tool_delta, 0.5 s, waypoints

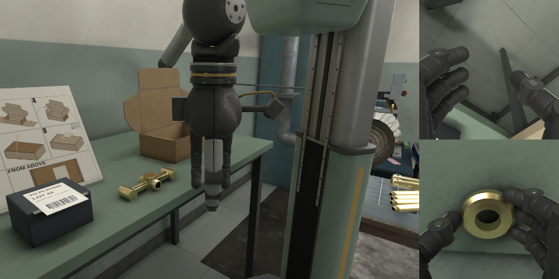R -225 307 1379, 0 100 -1, -44 -1 -90, 53, tips 0 -37 144, 23 22 146, 0 33 147, -23 27 146. L 6 173 347, 1 100 0, 3 0 -100, 42, tips 0 31 145, 23 -28 147, 0 -29 147, -23 -28 147. Base. Camera 336, 1 28 96, 100 -2 0

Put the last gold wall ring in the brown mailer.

R660487433500500500485t500508499i500495499m500497500r500496499 L500500500500500500499t500500500i500500500m500501500r500500500 B500500500
